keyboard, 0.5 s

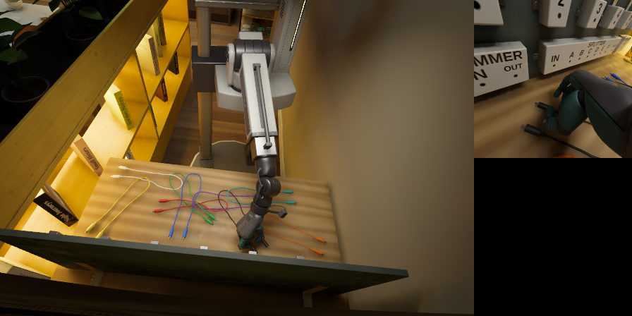R 140 872 240, 26 88 -39, -84 0 -54, 8, tips 18 28 104, 18 67 105, 7 36 87, -9 32 78, -18 32 70. Base. Camera 899, 8 81 58, 100 -9 0

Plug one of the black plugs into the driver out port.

> d7 f31 s12
